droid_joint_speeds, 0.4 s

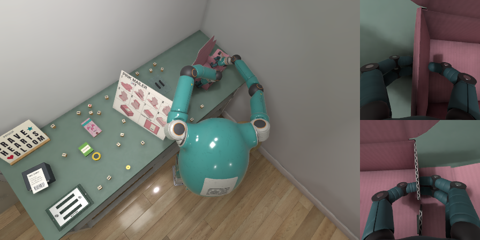R joints 91 38 -60 40 104 -47 46, 769 -124 819, 44 53 -72, 77 -64 1, 0, tips 0 -10 128, 12 5 129, -12 5 131. L joints 129 18 -118 75 -90 68 47, 584 4 822, 39 32 -86, 77 -63 11, 28, tips 0 24 129, 12 -20 129, -12 -21 129. Torso joints 411. Base. Camera -312 359 2133, 40 -14 -91, -5 -99 12

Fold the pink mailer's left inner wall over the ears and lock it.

[0.00, 0.01, 0.00, 0.02, 0.00, 0.00, 0.01, 1.00, 0.000, 0.000, 0.000, 0.000, 0.000, 0.000, 0.000, 0.000, 0.000, 0.03, 0.05, -0.02, 0.13, -0.04, -0.02, 0.09, 0.95, 0.000, -0.020, -0.009, 0.000, 0.015, -0.005, 0.000, 0.006, -0.002, 0.000, 0.000, 0.000, 0.000]
